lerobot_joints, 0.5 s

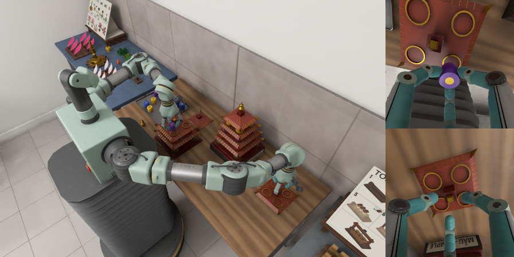R joints 88 53 -104 49 -108 92 13, 558 -544 86, 0 0 -100, -70 71 0, 45, tips 0 -31 146, 27 15 146, -26 15 146. L joints 91 16 -86 120 -125 114 20, 368 11 187, 0 0 -100, 69 -72 0, 30, tips 0 23 145, 20 -11 146, -20 -11 145. Torso joints 354. Base. Camera -65 -787 1118, 39 56 -73, 78 -63 -6
{"right_j1.pos": 88.1, "right_j2.pos": 52.9, "right_j3.pos": -104.2, "right_j4.pos": 49.2, "right_j5.pos": -107.7, "right_j6.pos": 92.1, "right_j7.pos": 13.2, "right_grip.pos": 32, "right_thumb_x.pos": 0.0, "right_thumb_y.pos": -30.6, "right_thumb_z.pos": 146.4, "right_index_x.pos": 26.5, "right_index_y.pos": 15.0, "right_index_z.pos": 146.5, "right_middle_x.pos": -26.3, "right_middle_y.pos": 15.3, "right_middle_z.pos": 146.3, "left_j1.pos": 91.3, "left_j2.pos": 16.2, "left_j3.pos": -86.1, "left_j4.pos": 119.9, "left_j5.pos": -124.9, "left_j6.pos": 114.3, "left_j7.pos": 19.9, "left_grip.pos": 21, "left_thumb_x.pos": 0.0, "left_thumb_y.pos": 22.7, "left_thumb_z.pos": 145.3, "left_index_x.pos": 20.1, "left_index_y.pos": -10.8, "left_index_z.pos": 145.6, "left_middle_x.pos": -19.8, "left_middle_y.pos": -11.4, "left_middle_z.pos": 145.4, "t1.pos": 354.0, "forward.pos": 0.0, "left.pos": 0.0, "turn_left.pos": 0.0}

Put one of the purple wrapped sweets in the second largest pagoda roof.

{"right_j1.pos": 88.1, "right_j2.pos": 52.9, "right_j3.pos": -104.2, "right_j4.pos": 49.2, "right_j5.pos": -107.7, "right_j6.pos": 92.1, "right_j7.pos": 13.1, "right_grip.pos": 32, "right_thumb_x.pos": 0.0, "right_thumb_y.pos": -30.7, "right_thumb_z.pos": 146.4, "right_index_x.pos": 27.2, "right_index_y.pos": 14.6, "right_index_z.pos": 146.5, "right_middle_x.pos": -26.6, "right_middle_y.pos": 15.5, "right_middle_z.pos": 146.4, "left_j1.pos": 89.9, "left_j2.pos": 15.1, "left_j3.pos": -87.1, "left_j4.pos": 119.2, "left_j5.pos": -126.5, "left_j6.pos": 113.1, "left_j7.pos": 20.8, "left_grip.pos": 11, "left_thumb_x.pos": 0.0, "left_thumb_y.pos": 6.3, "left_thumb_z.pos": 138.0, "left_index_x.pos": -1.3, "left_index_y.pos": 1.6, "left_index_z.pos": 133.6, "left_middle_x.pos": 1.9, "left_middle_y.pos": -1.0, "left_middle_z.pos": 133.4, "t1.pos": 354.0, "forward.pos": 0.0, "left.pos": 0.1, "turn_left.pos": 0.0}
